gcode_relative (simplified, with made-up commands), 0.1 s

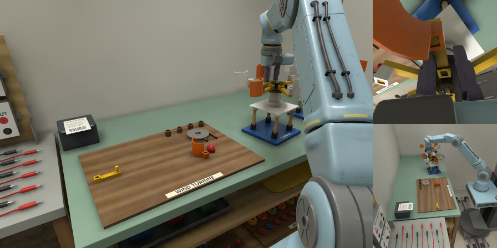R 573 -375 188, 1 -1 -100, -36 -93 1, 23. Base. Camera -38 291 417, 80 -43 -42, -48 -87 -3

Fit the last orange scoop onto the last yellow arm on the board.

G91 G1 X0.1 Y0.9 Z6.2 A0.0 B0.0 C0.0 S28.2
